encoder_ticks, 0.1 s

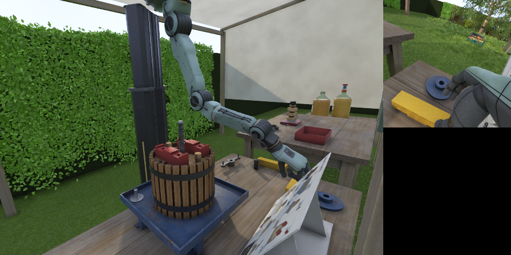R joints 30 17 63 24 -44 -9, 643 -220 92, 14 27 -95, 89 -45 0, 56, tips 19 19 149, 31 94 150, 8 94 150, -13 49 80. Torso joints 728. Base. Camera 412 -1020 519, -25 93 -26, 97 25 -3
2394,2236,2765,2315,1542,1942,56,19,19,149,31,94,150,8,94,150,-13,49,80,728,0,0,2048

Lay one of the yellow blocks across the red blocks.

2375,2246,2698,2324,1602,1940,56,19,19,149,31,93,150,8,94,150,-13,49,79,728,0,0,2048
